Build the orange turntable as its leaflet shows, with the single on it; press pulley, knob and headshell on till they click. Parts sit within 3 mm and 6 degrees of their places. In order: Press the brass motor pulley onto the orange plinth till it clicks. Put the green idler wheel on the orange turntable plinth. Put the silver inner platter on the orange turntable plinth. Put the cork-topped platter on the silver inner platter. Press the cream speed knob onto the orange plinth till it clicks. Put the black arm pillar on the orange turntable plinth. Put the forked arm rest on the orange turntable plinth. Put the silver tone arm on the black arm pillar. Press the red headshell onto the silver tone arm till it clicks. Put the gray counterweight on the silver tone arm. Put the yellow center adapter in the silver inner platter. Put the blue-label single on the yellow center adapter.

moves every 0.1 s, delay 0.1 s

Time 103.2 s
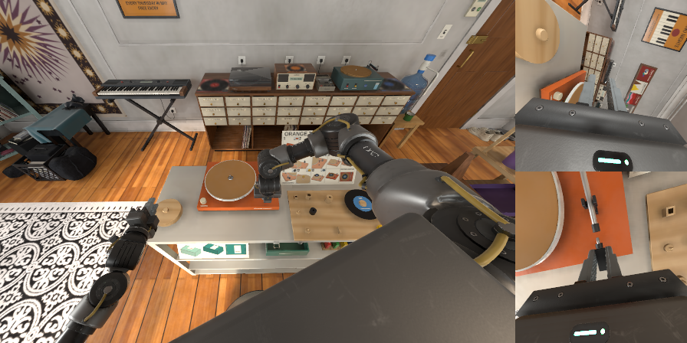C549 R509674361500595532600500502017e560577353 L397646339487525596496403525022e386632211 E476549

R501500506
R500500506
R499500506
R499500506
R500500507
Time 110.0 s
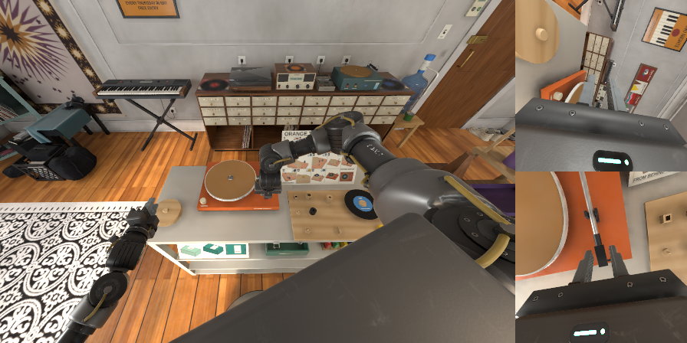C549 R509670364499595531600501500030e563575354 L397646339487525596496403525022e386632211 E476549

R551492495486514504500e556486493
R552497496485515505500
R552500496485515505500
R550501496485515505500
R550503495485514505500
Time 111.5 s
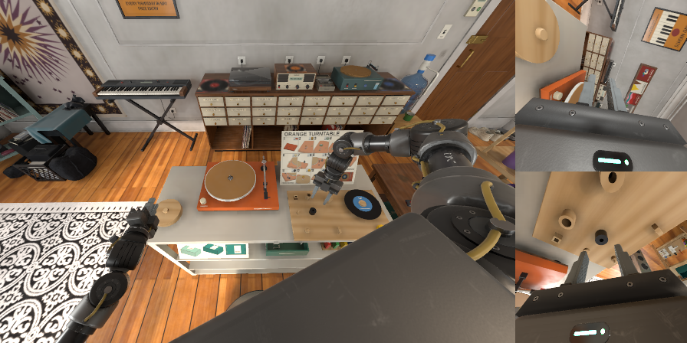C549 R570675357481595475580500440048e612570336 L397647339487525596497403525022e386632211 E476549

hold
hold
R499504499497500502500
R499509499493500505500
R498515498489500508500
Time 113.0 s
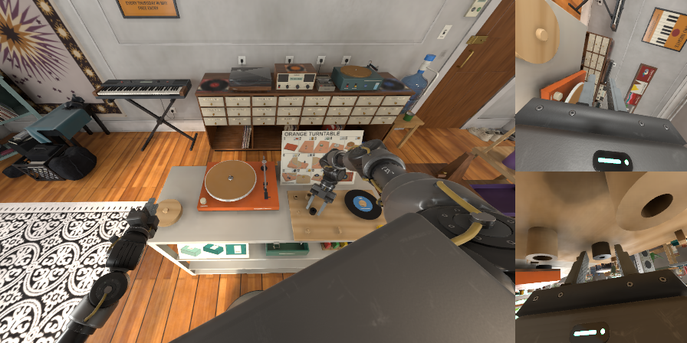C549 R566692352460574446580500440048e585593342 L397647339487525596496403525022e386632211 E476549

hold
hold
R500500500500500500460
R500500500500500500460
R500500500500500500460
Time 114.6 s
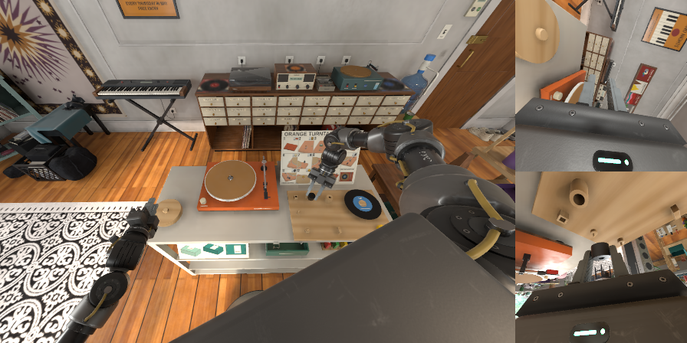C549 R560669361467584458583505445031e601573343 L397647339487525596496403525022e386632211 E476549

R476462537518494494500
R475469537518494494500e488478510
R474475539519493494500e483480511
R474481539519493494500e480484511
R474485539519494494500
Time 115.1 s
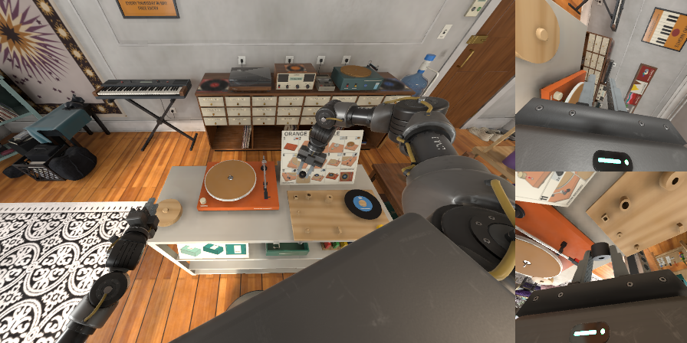C549 R548651379479596482590511457031e598560347 L397646339487525596496403525022e386632211 E476549

R474488538519494494500
R474490539520494494500
R474492539520493494500
R474494540520493494500
R474495539520494494500
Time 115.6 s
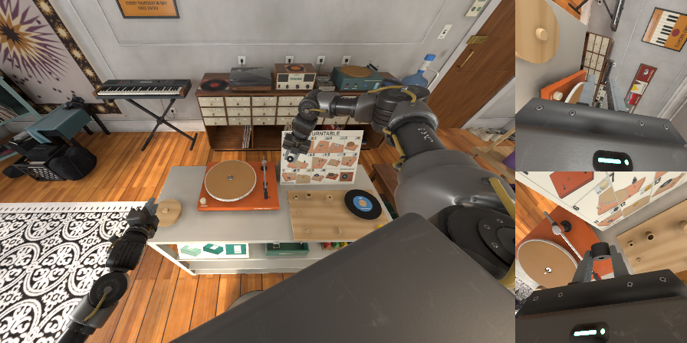C549 R536645398490599513595514471031e586556352 L397646339487525596496403525022e386632211 E476549

R474499539520494494500
R474502538519494494500
R474509538519493493500e466508506
R474514539520493494500
R474523538520493494500
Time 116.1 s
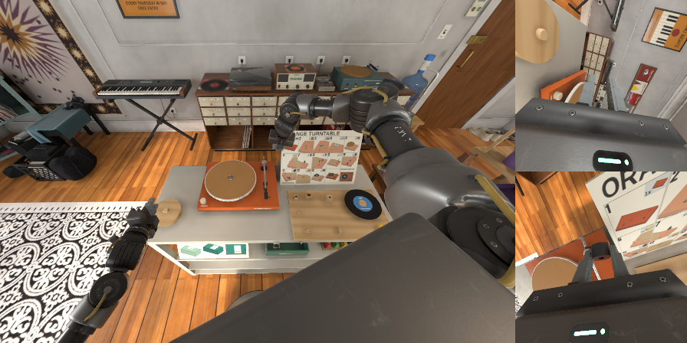C549 R523645417497590543598510486031e571558355 L397646339487525596496403525022e386632211 E476549

R474530537520494494500
R475539535519494494500
R478544532517495495500
R483546522513495496500
R489541511510497497500
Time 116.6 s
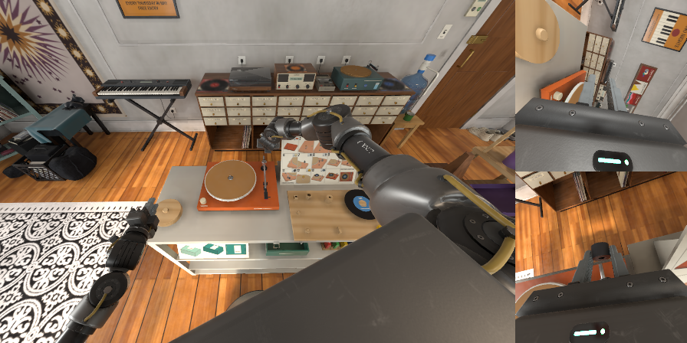C549 R510661435499573568600503498031e551574354 L397646339487525596496403525022e386632211 E476549

R495530498
R499517490
R501506490
R501503494500499500500
hold
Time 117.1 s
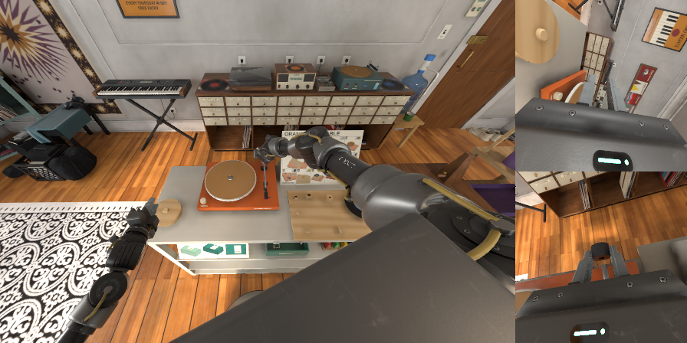C549 R507673436499567574600500501031e543586349 L397646339487525596496403525022e386632211 E476549

hold
hold
hold
hold
R501500498
R501499496
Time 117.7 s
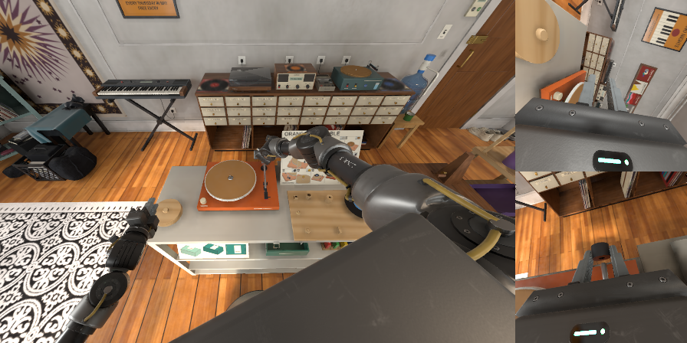C549 R507673436499567574600500502031e544586349 L397646339487525596496403525022e386632211 E476549

R501499495
R500499494
R500500494
R500499494
R500499494
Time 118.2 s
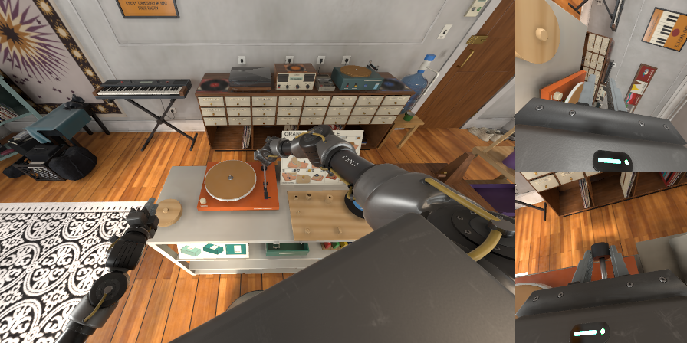C549 R507673433499567574600500502031e546585350 L397646339487525596496403525022e386632211 E476549

R500499494
R500499494
R500499494
R500499494
R500500494
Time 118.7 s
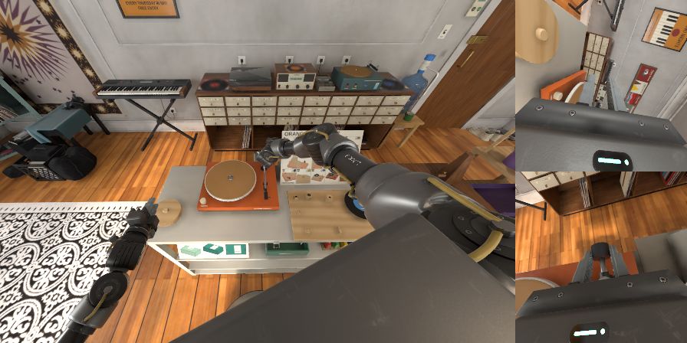C549 R507673430499567574600500502031e548584351 L397646339487525596496403525022e386632211 E476549

R500500493
R501499494
R501499494
R500499494e500496502
R499500493
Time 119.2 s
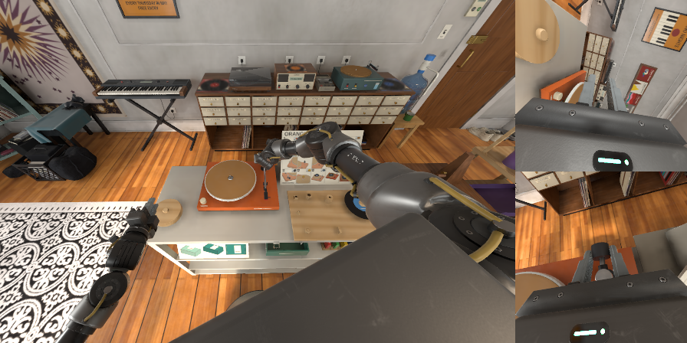C549 R508673428499567574600500502031e551583351 L397646339487525596496403525022e386632211 E476549

R499499494
R500500495
hold
hold
hold
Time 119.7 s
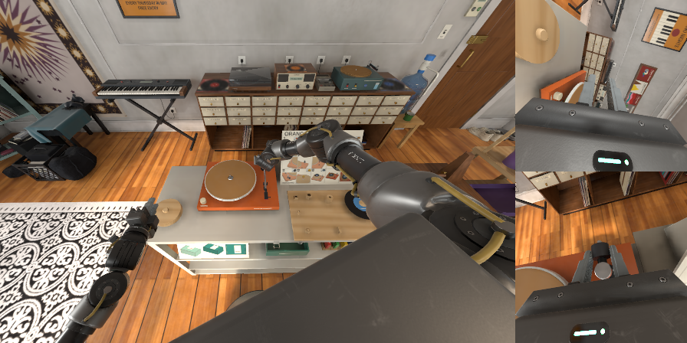C549 R508673425499567574600500502031e551582352 L397646339487525596496403525022e386632211 E476549

hold
R500499500500500500511
hold
hold
hold
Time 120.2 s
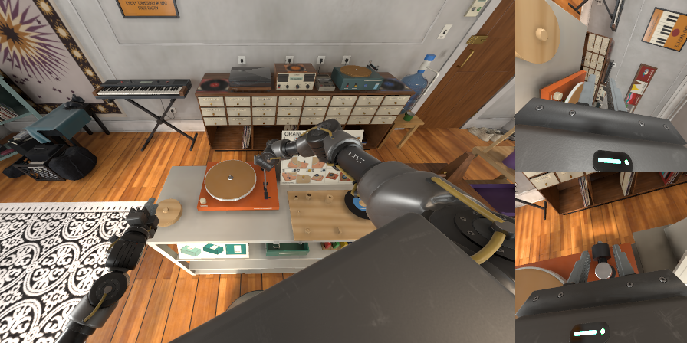C549 R508673425499567574600500502042e551582352 L397646339487525596496403525022e386632211 E476549

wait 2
R500492489
R501484477499500500500
R501479463494500500500
R501480452489500500500
R500482444486500500500
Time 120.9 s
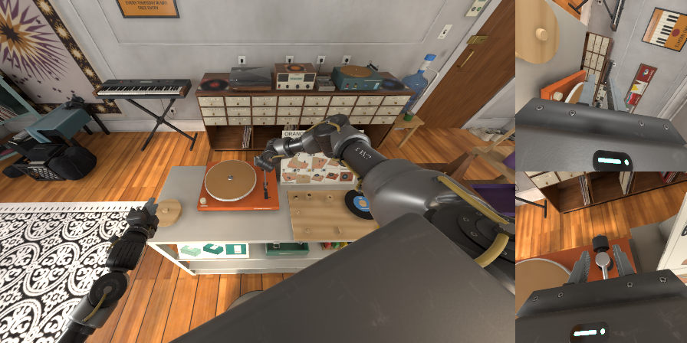C549 R508668417499569572600500502042e557577353 L397646339487525596496403525022e386632211 E476549

R501486441484500500500e513487502
R501490440483501499500e507490502
R501493440483501499500e502491502
R501498439483500499500
R501501441483500499500
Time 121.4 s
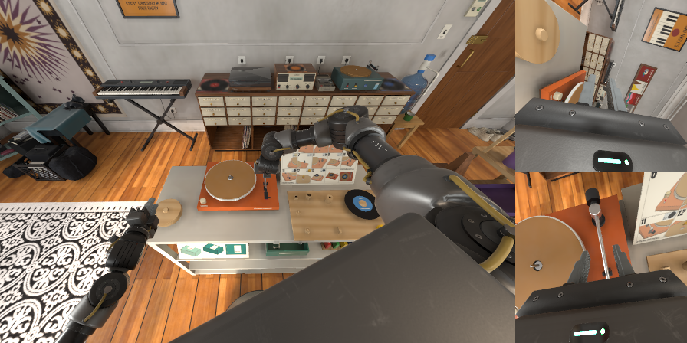C549 R508662389499585553600501502042e564571354 L397646339487525596496403525022e386632211 E476549

R501502452486501499500
R501503465489501499500
R500502480
hold
R500500498499500500500
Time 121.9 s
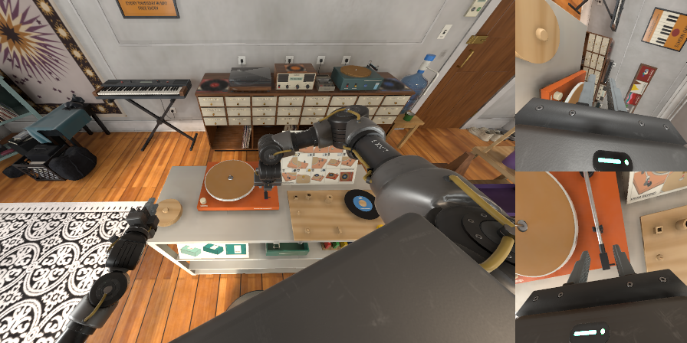C549 R509662369500594535600500501042e563571354 L397646339487525596496403525022e386632211 E476549

hold
hold
R513500496500502500511
R528499492500504500500e521491500
R545500487500507500500e531486499
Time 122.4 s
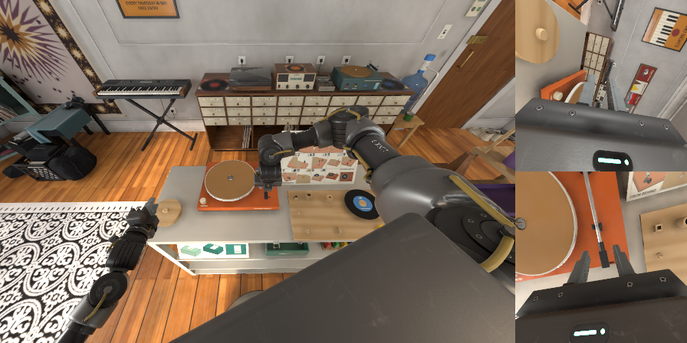C549 R510662368500594534600500501042e564571354 L397646339487525596496403525022e386632211 E476549

R555499487500509500500
R561502491500510500500
R562502499500510500500
R562504504500510499500
R562505504500510499500
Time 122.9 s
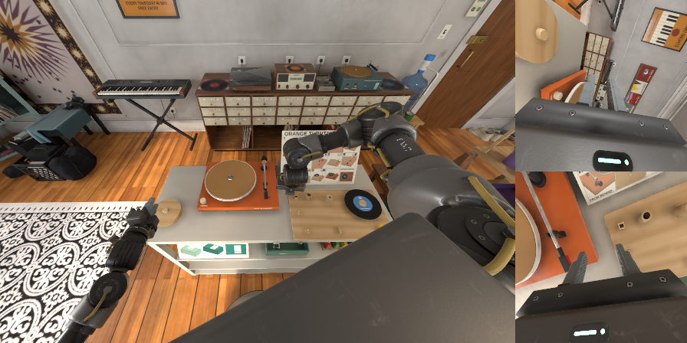C549 R535662364504594534599500486053e585568351 L397646339487525596496403525022e386632211 E476549

R562505502500510500500
R561505499500509500500
R561505495500509500500
R561506491501508500500
R560505487501508500500
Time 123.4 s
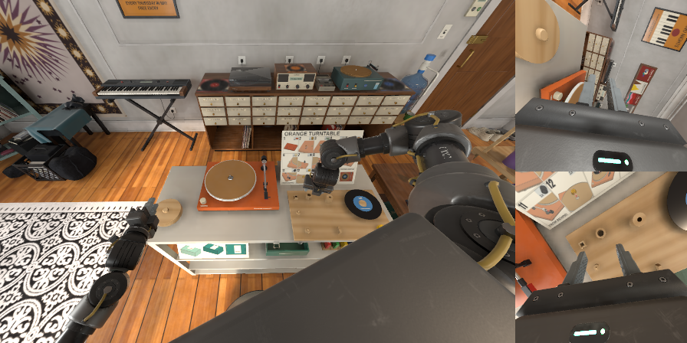C549 R566665364510594533596500470053e611566338 L397646339487525596496403525022e386632211 E476549

R558505483500508500500
R558505480500508500500
R556506477500508500500
R554506472500508500500
R552507469500508500500
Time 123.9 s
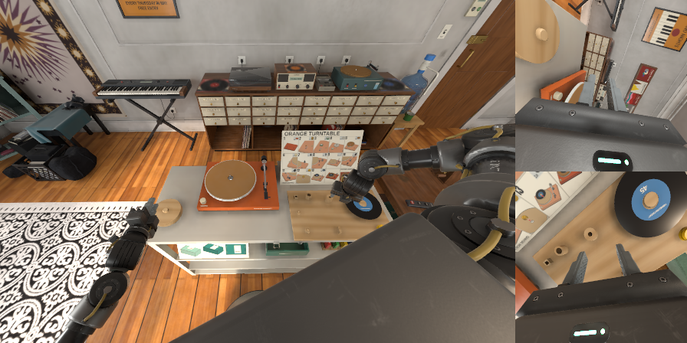C549 R595668356515594532591500458053e631562319 L397646339487525596496403525022e386632211 E476549

R551507465501509500500
R549508463501509500500
R547509462500509500500
R547511463500509500500
R549513468500510500500
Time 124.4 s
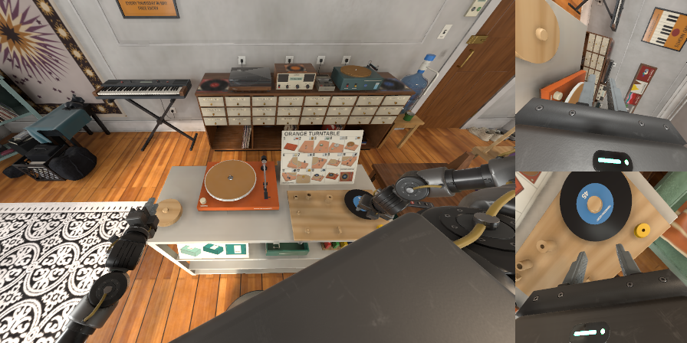C549 R619672339520594529583500445053e642556301 L397646339487525596496403525022e386632211 E476549

R550514475501509500500
R539516487500506500500
R524517496500503500500
R510512501
hold
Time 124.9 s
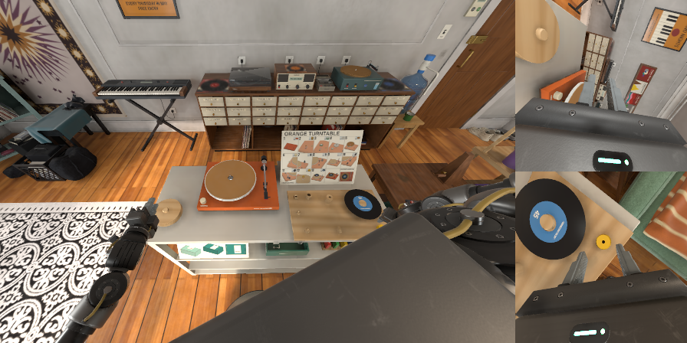C549 R640680329523593527576500435053e644555298 L397646339487525596497403525022e386632211 E476549

R500500500
hold
hold
hold
hold
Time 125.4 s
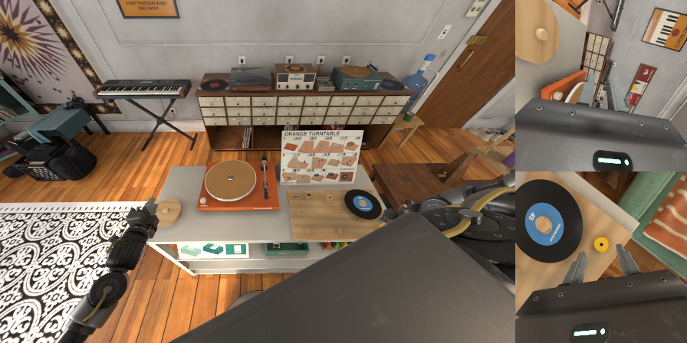C549 R640680329523593527576500434053e644555298 L397646339487525596496403525022e386632211 E476549

R499500500
R499500500
R499500500
hold
hold
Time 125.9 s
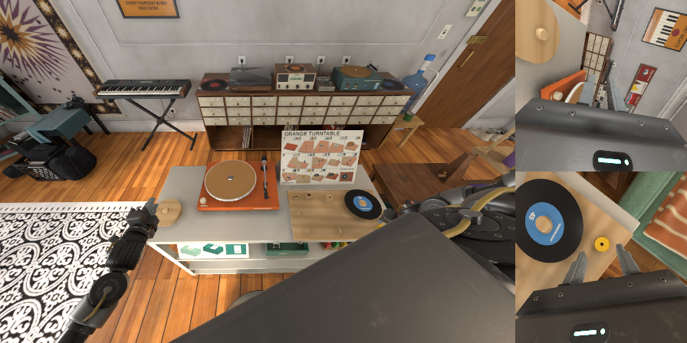C549 R640681329523593527576500435053e644555298 L397646339487525596496403525022e386632211 E476549

R501508502
R503517503
R505526505
R506527506
R505523506
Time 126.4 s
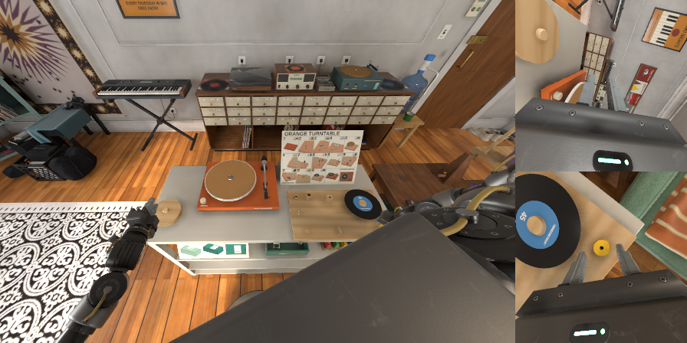C549 R641688330523593527576500435053e642559302 L397646339487525596496403525022e386632211 E476549

R504516504
R502508502
hold
hold
R500500500500500500460
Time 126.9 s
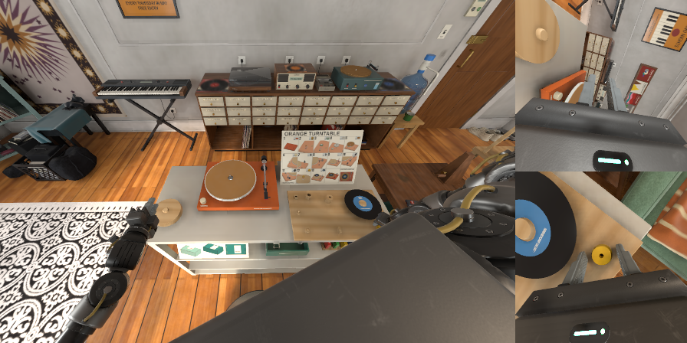C549 R643693332523593527576500434053e638565307 L397646339487525596496403525022e386632211 E476549

R500500500500501500460
R500500500500500500460
R499499500500500500460
R500499500500500500463
hold
hold
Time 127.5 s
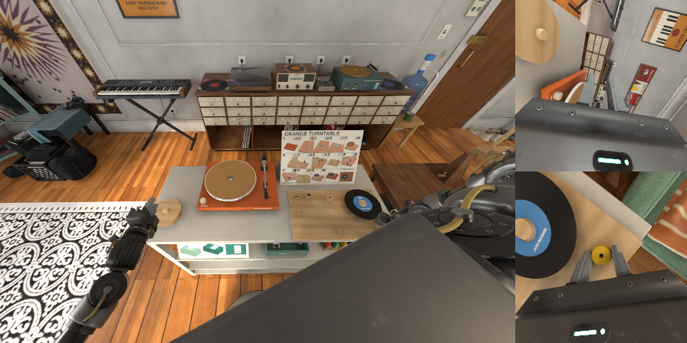C549 R643693332523593527575500434036e638565307 L397646339487525596496403525022e386632211 E476549

hold
hold
R500500499
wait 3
R498487500
R492475502500499500500
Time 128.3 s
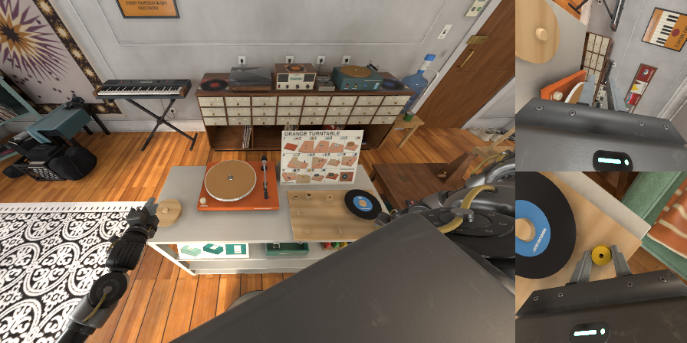C549 R643693332523593527575500434036e638565307 L397646339487525596496403525022e386632211 E476549

R476472508500495499500
R458479515500492500500
R446485520500490500500
R444487521500490500500
R443488521500489500500
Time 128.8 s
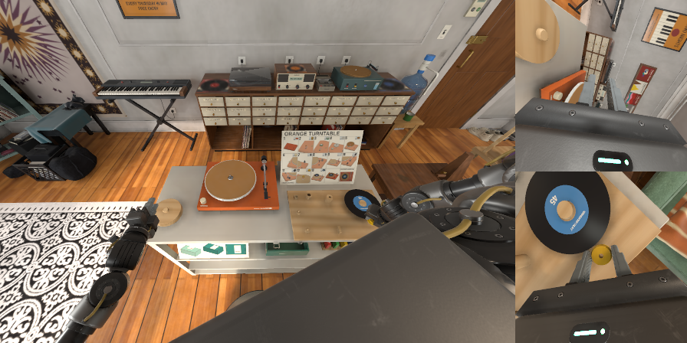C549 R626682338521593529582500443036e641560304 L397646339487525596496403525022e386632211 E476549

R444489520500489500500
R443489520500489500500
R443490521500490500500
R444490523500490500500
R444491524500490500500
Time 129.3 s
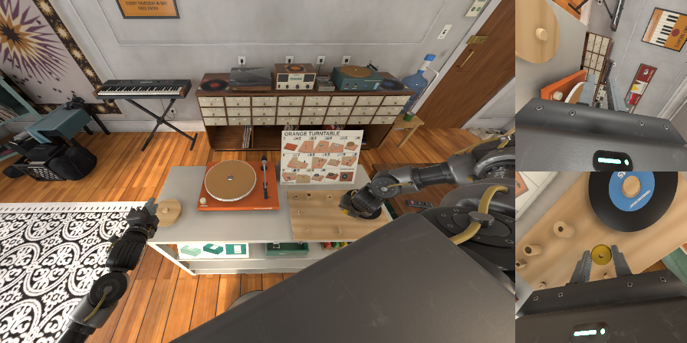C549 R598677348515593533591500459036e634565314 L397646339487525596496403525022e386632211 E476549

R444491523500490500500
R443491522500490500500
R443491519500489500500
R442492518500489500500
R442492516500489500500e456506533
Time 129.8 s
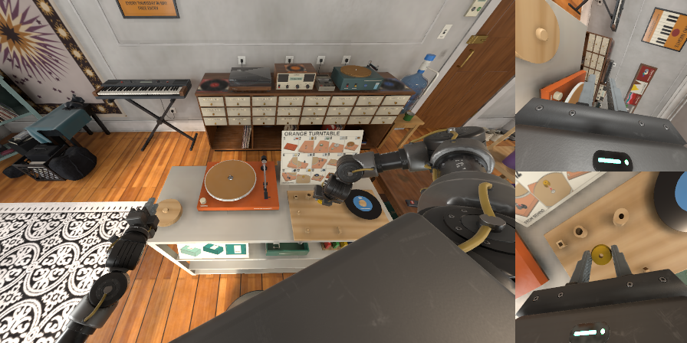C549 R570672358509593535597500476036e619571330 L397646339487525596496403525022e386632211 E476549

R441492516500490500500
R441491517500490500500
R443492518499490499500
R442492519500489500500
R443492519500489500500
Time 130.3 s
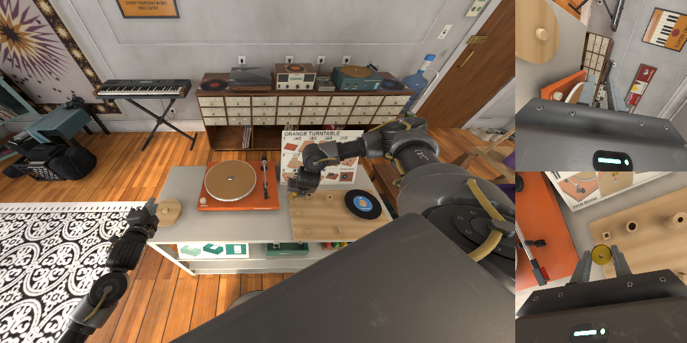C549 R542669367503593535600500493036e597574344 L397646339487525596496403525022e386632211 E476549

R442492519500489500500
R442492519500490500500
R442492520500490500500
R443493519500489500500e454495510
R443493519501489501500
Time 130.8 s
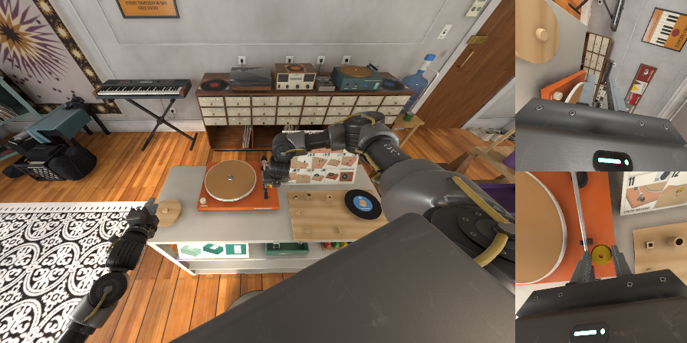C549 R514665377497594535599499511036e574574352 L397646339487525596496403525022e386632211 E476549

R443493519501489501500
R443494519500489500500
R442494520500489500500
R442495519500490500500
R442496519501490501500
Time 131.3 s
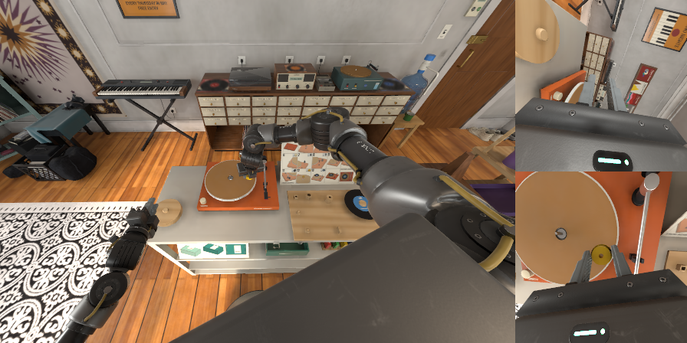C549 R485662386490594534596500530036e550573354 L397646339487525596496403525022e386632211 E476549

R445498518501490501500
R451502516501490501500
R468509511500494500500
R486515505
R498514501
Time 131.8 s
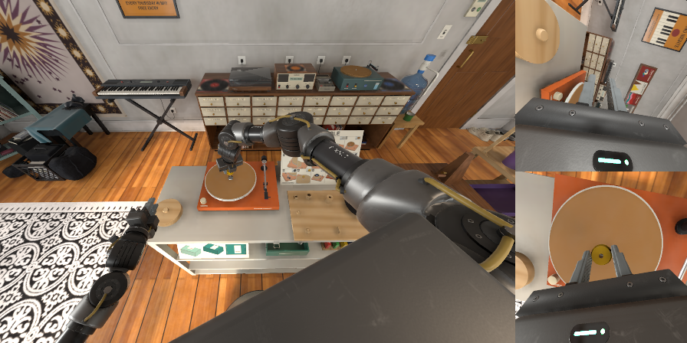C549 R463664394485594532590500543036e526573349 L397646339487525596496403525022e386632211 E476549

R502508500
hold
hold
hold
hold
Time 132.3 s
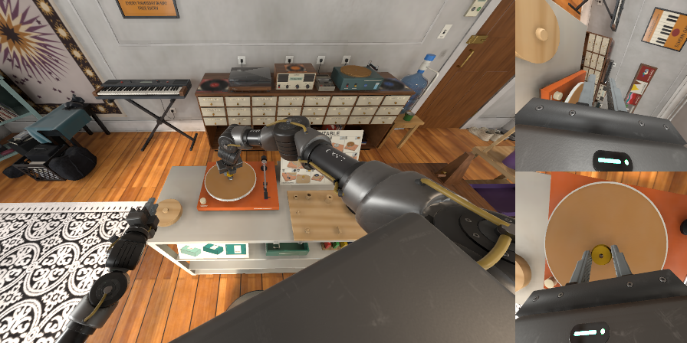C549 R463667394485593532591500543036e524576348 L397646339487525596496403525022e386632211 E476549

R500502499
R500504499
R500505499
R500505499
R500506499
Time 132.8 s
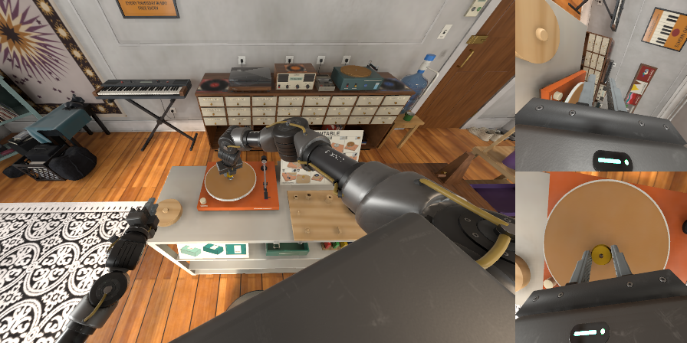C549 R463668393485593532591500542036e523577347 L397646339487525596496403525022e386632211 E476549

R500506499
R500506500
R500505500
R500505500
R500505500
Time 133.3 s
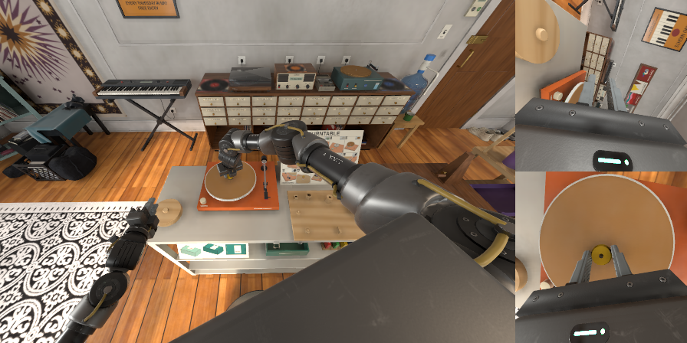C549 R463671393485594532591500542036e523579346 L397646339487525596496403525022e386632211 E476549

R500506499
R500505499
R500505500
R500505500500499500500
R500504500
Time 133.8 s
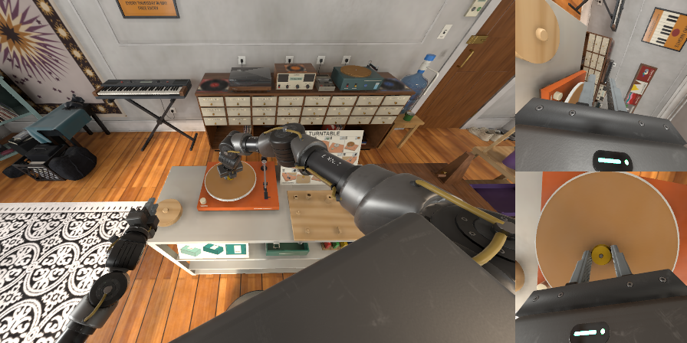C549 R462674393485594532590500543036e522580346 L397646339487525596496403525022e386632211 E476549

hold
hold
hold
R500501500500500500513
hold
hold
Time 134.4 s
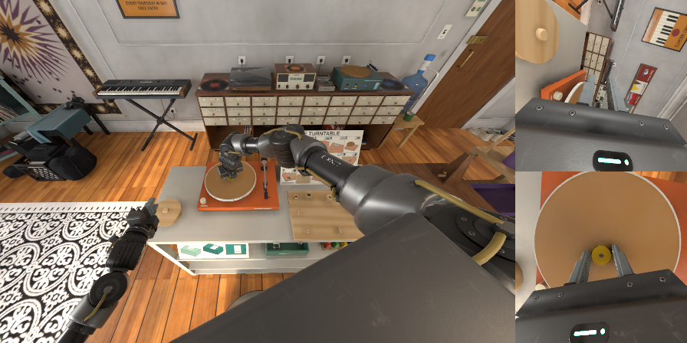C549 R462674393485593532590500543047e522581345 L397646339487525596496403525022e386632211 E476549

hold
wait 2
R504488495500501501500
R509477491501502501500
R525474487503507503500
R541480483505511506500e561490518
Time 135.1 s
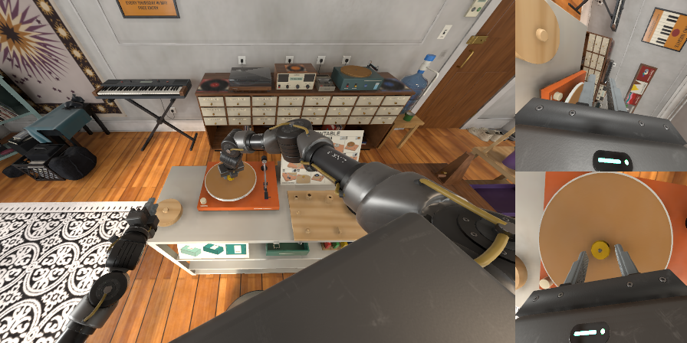C549 R465669391484593534591500541049e527578348 L397647339487525596496403525022e386632211 E476549

R552485481506515509500e569496514
R555488481507516510507e568499508
R556492481507517509500
R555494481507517509500
R554496481507516509500
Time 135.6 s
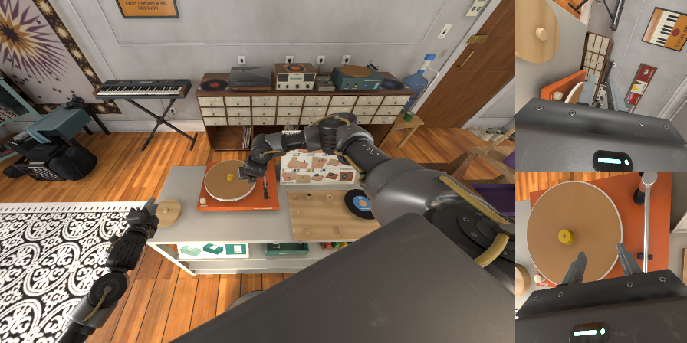C549 R489662382482586548598511518056e557576353 L397646339487525596496403525022e386632211 E476549

R555497481507516509500
R556498482508517509500
R556499484508517509500
R555500489507517509500
R552500496507516509500e549495481
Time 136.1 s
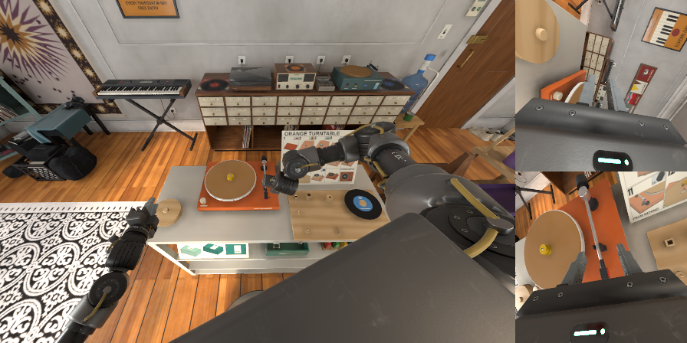C549 R516661374485576563596525493056e583580348 L397646339487525596496403525022e386632211 E476549

R549500502507516508500e540487486
R546500505507514507500e529481491
R544500505506513507500e520480495
R545500503506513507500
R544499503506512507500e507492498
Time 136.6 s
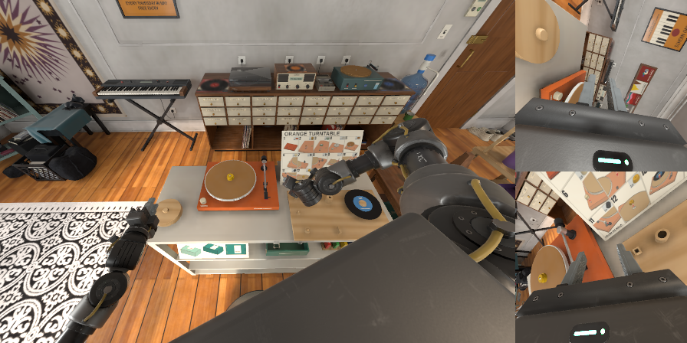C549 R542661374494567574587541471056e603573342 L397646339487525596496403525022e386632211 E476549

R545500501506512507500e508505494
R546500499506512507500e513516487
R549501494506512507500e519525479
R553501490507513507500e525529472
R554501486507513507500e528528467
